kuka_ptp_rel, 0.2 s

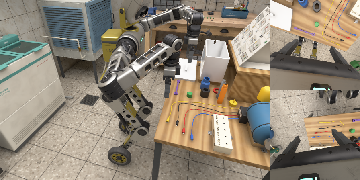R joints 47 86 -19 127 -74 114 -138, 289 -358 265, 0 0 -100, 0 100 0, 110. L joints 112 5 -91 83 -68 94 -101, 401 -51 286, 0 0 -100, 0 -100 0, 110. Torso joints 343. Base. Camera 272 -1030 727, -16 79 -59, 98 19 -1

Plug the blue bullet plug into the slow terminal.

R: PTP_REL {A1 -0.19, A2 0.46, A3 0.00, A4 0.05, A5 0.14, A6 -0.35, A7 -0.24}
SET_base({forward 6.8, left 0.0, turn_left 1.59})
